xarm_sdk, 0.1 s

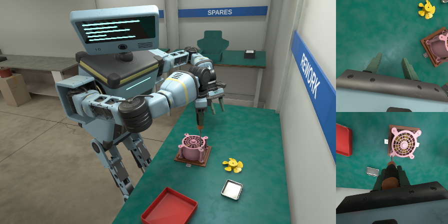R 470 29 241, 5 1 -100, -54 84 -2, 30. L 418 340 126, 43 -22 -87, -46 -89 0, 55. Base. Camera 853 -707 751, -53 69 -49, 81 58 -6
right.set_servo_cartesian([469.6, 28.8, 241.3, -178.9, 2.7, -147.0])
right.set_gripper_position(229)
left.set_servo_cartesian([418.4, 339.7, 126.4, 179.8, -29.1, -27.1])
left.set_gripper_position(428)
base.move(0.0, 0.0, 0.0)

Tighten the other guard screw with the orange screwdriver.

right.set_servo_cartesian([471.5, 29.4, 238.3, -178.8, 2.6, -147.2])
right.set_gripper_position(0)
left.set_servo_cartesian([418.4, 339.4, 126.1, 179.8, -29.1, -27.1])
base.move(0.1, -0.1, 0.0)
